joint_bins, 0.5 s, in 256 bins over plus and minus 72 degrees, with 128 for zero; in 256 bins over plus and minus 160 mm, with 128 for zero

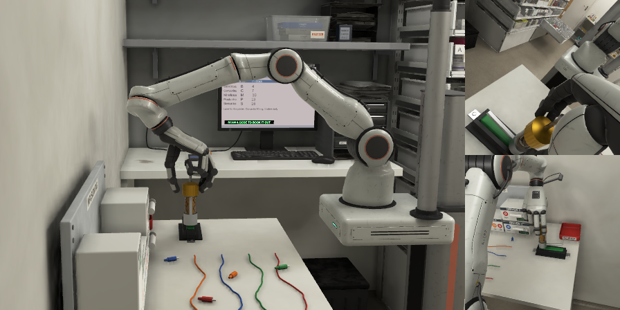R joints -1 43 67 -57 135 120, 602 -33 1039, -1 -1 -100, -98 -19 1, 55, tips 21 28 177, 33 104 178, 8 105 178, -14 57 94, -30 55 84. Torso joints 586. Camera 628 1717 1460, -9 -98 -18, -100 9 1

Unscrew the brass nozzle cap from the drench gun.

145 126 131 180 112 204 85 128 132 128 128 124 128 128 124 128 128 128 128 128 128 128 128
